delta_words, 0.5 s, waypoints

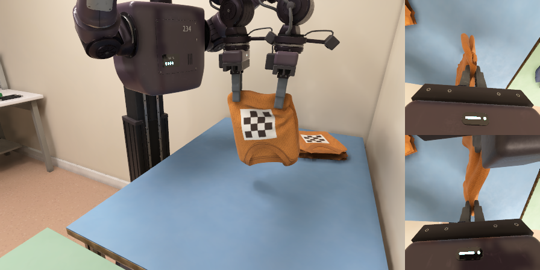R 93 151 662, 5 100 -2, -34 0 -94, 8. L 189 151 596, -5 100 2, -34 0 -94, 11. Base. Camera 431, 0 37 93, 100 0 0

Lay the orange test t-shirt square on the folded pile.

R left 1 tipaway 0 close 1 L left 1 near 1 tipaway 0 close 5 B502574666
